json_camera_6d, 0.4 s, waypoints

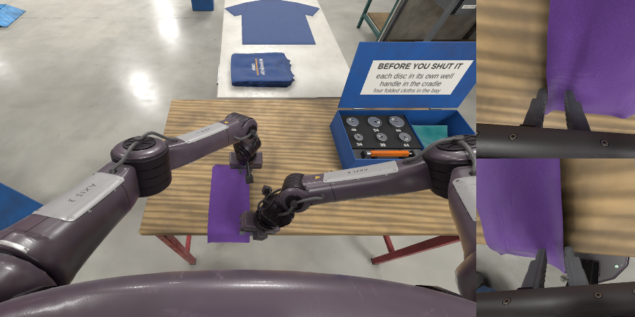R 30 240 715, -34 52 78, 94 19 28, 24. L 27 47 844, 0 42 91, -100 0 0, 24. Base. Head 0 56. Camera 747, 0 -55 -83
{"right": {"position": [0.030, 0.240, 0.715], "rotation": [0.000, -0.830, 0.557, 0.939, 0.192, 0.285], "gripper": 0.024}, "left": {"position": [0.027, 0.047, 0.844], "rotation": [0.000, 0.909, -0.418, -1.000, 0.000, -0.001], "gripper": 0.024}, "base": [0.000, 0.000, 0.000], "head": [-0.001, 0.979]}

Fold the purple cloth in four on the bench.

{"right": {"position": [0.037, 0.240, 0.715], "rotation": [0.000, -0.831, 0.556, 0.940, 0.190, 0.284], "gripper": 0.024}, "left": {"position": [0.034, 0.046, 0.843], "rotation": [0.000, 0.909, -0.417, -1.000, 0.001, 0.001], "gripper": 0.024}, "base": [0.000, 0.000, 0.000], "head": [-0.001, 0.979]}
